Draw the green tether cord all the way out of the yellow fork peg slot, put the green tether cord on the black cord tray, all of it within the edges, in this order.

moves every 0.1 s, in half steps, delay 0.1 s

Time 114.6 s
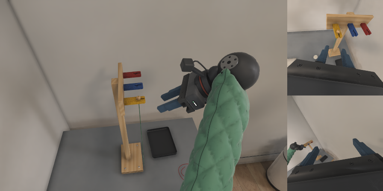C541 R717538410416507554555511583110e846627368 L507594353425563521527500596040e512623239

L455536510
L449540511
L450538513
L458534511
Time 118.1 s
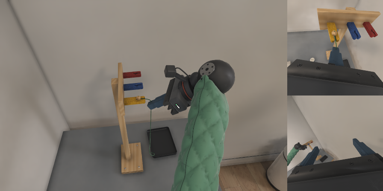C541 R717538410416507554555511583110e847627368 L500601359425563521527500596000e512624238

L526454502
L530462502
L535470506
L532482515
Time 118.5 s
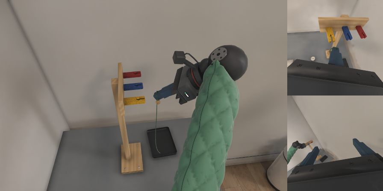C541 R717538410416507554555511583110e847627368 L505592360425563521527500596000e511618243

L527494526
L523504540
L523512553
L525522564
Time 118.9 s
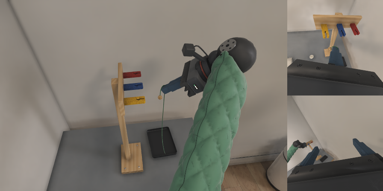C541 R717538410416507554555511583110e846627368 L511591365425563521527500596000e510611248

L524530571499502498500
L519538578
L510542579502502499500
L500544572502502499500
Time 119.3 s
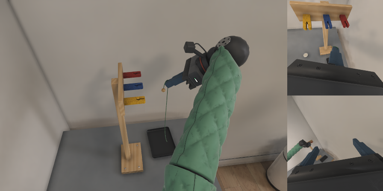C541 R717538410416507554555511583110e846627368 L515598381426563521528501596000e510600257

R503496496 L491544565e505466549
L484540556
L484534542
L485520528
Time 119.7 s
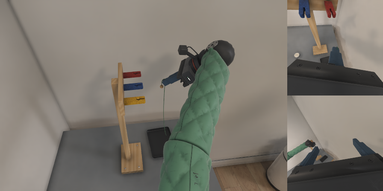C541 R717538410416507554555511583110e846627368 L513608395426564521528501596000e511593266

L490510516
L497502506
hold
hold
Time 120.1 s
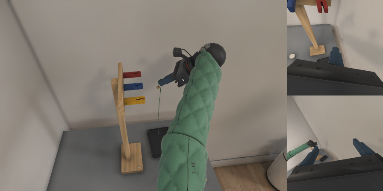C541 R717538410416507555555511583110e847627368 L510612400426564522528500596000e511591269

hold
hold
hold
hold
